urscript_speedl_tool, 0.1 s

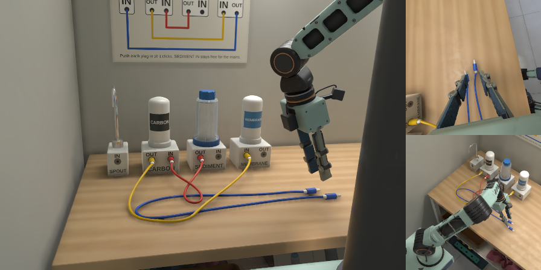R 284 297 775, 36 93 13, 30 2 -95, 35. Camera 382, 1 27 96, 100 -2 0

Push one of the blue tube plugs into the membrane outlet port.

speedl(in_tool([0.007, 0.012, 0.028, -0.10, 0.03, 0.17]), a=5)
rq_move(191)
